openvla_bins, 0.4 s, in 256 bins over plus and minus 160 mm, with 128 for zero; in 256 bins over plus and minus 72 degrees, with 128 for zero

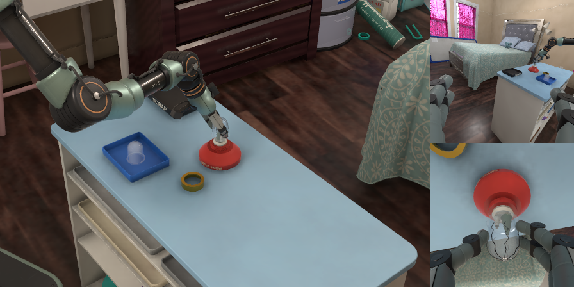R 11 -41 1835, 40 60 70, -41 -56 72, 35, tips 0 -26 145, 12 26 147, -12 26 146. L -752 -427 2118, 99 14 -5, -12 54 -83, 126, tips 0 75 145, 12 -74 147, -12 -74 147. Base. Camera 1201, 1 -79 -62

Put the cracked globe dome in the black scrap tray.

118 93 128 128 123 124 41 128 128 128 128 128 128 128 128 128 128 128 128 128 128 128 255 128 128 128 128 128 128 128 128 128 128 128 128
